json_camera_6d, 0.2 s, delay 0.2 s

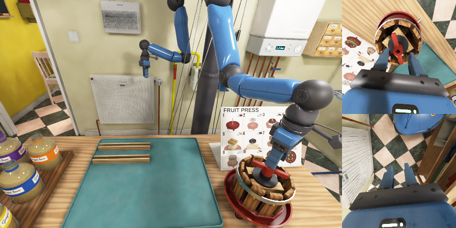R -199 -303 1257, -5 85 53, 41 50 -76, 30. L 332 144 503, -4 85 52, -83 26 -49, 52. Base. Camera 617, 5 -85 -53
{"right": {"position": [-0.199, -0.303, 1.257], "rotation": [0.911, -0.183, 0.370, 0.411, 0.499, -0.763], "gripper": 0.030}, "left": {"position": [0.332, 0.144, 0.503], "rotation": [0.556, 0.456, -0.695, -0.830, 0.263, -0.492], "gripper": 0.052}, "base": [0.000, 0.000, 0.000]}

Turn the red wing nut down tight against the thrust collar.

{"right": {"position": [-0.199, -0.303, 1.257], "rotation": [0.911, -0.183, 0.370, 0.411, 0.499, -0.763], "gripper": 0.030}, "left": {"position": [0.337, 0.118, 0.471], "rotation": [0.555, 0.458, -0.694, -0.830, 0.263, -0.491], "gripper": 0.052}, "base": [0.000, 0.000, 0.000]}
